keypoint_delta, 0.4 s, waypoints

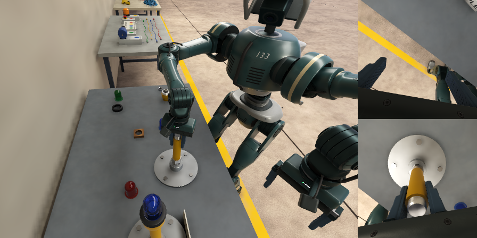R 18 529 461, 0 100 1, -96 0 28, 30. L 291 439 203, 0 100 0, -57 0 82, 110. Base. Camera 684, 3 66 75, 100 -4 0

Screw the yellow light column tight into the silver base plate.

R499500500464500476536500524 L500500500 B500500500
